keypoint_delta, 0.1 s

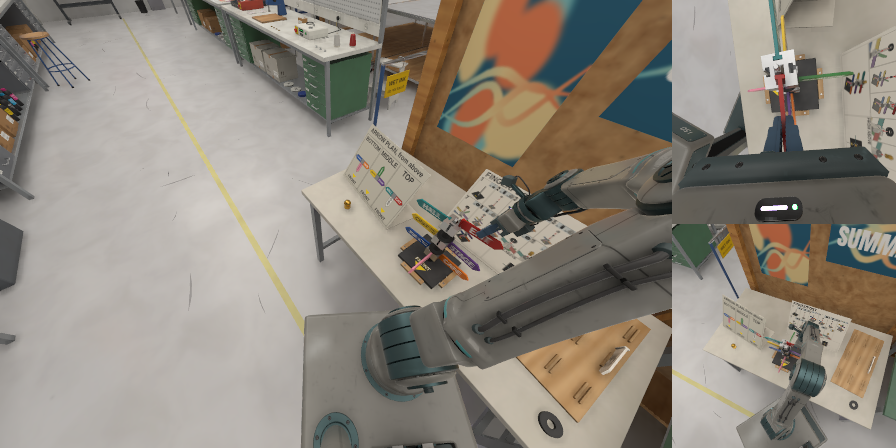R 435 543 380, -27 95 17, 81 13 57, 5. Base. Camera 834, 0 80 61, 100 0 0

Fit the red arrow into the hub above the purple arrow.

R498504493507501514500498508 B500500500
